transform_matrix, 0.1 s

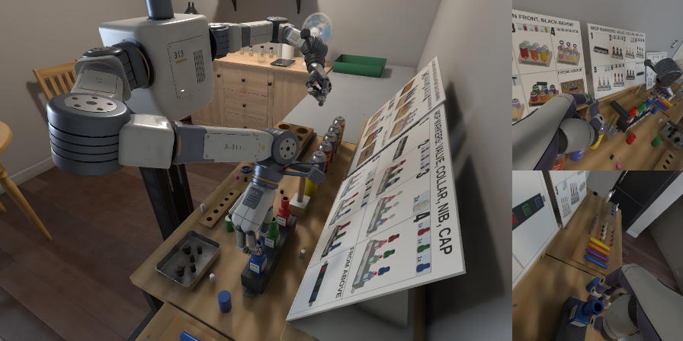R 521 -317 131, 8 -1 -100, -18 -98 -1, 12, tips 11 31 124, 25 57 125, 7 60 125, -10 43 56, -22 42 51. L 456 154 284, -26 -72 -64, -94 34 0, 0, tips 33 -78 95, 28 -110 121, 5 -40 64, -9 -38 59, -22 -37 55. Base. Camera 684 -635 601, -37 71 -60, 89 46 -1
right matrix: 0.980 -0.184 0.076 0.521 -0.184 -0.983 -0.005 -0.317 0.076 -0.009 -0.997 0.131; gripper: 0.012; thumb: 0.011 0.031 0.124; index: 0.025 0.057 0.125; middle: 0.007 0.060 0.125; ring: -0.010 0.043 0.056; little: -0.022 0.042 0.051
left matrix: -0.222 -0.940 -0.261 0.456 -0.603 0.342 -0.720 0.154 0.766 -0.002 -0.643 0.284; gripper: 0.000; thumb: 0.033 -0.078 0.095; index: 0.028 -0.110 0.121; middle: 0.005 -0.040 0.064; ring: -0.009 -0.038 0.059; little: -0.022 -0.037 0.055
base: 0.000 0.000 0.000

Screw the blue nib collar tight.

right matrix: 0.937 -0.344 0.066 0.520 -0.344 -0.939 -0.016 -0.316 0.067 -0.008 -0.998 0.131; gripper: 0.000; thumb: 0.015 0.035 0.123; index: 0.024 0.055 0.124; middle: 0.007 0.057 0.124; ring: -0.011 0.042 0.056; little: -0.022 0.042 0.050
left matrix: -0.222 -0.940 -0.261 0.456 -0.603 0.342 -0.721 0.153 0.766 -0.003 -0.642 0.284; index: 0.028 -0.111 0.121; middle: 0.005 -0.041 0.064; ring: -0.010 -0.038 0.058; little: -0.022 -0.037 0.054
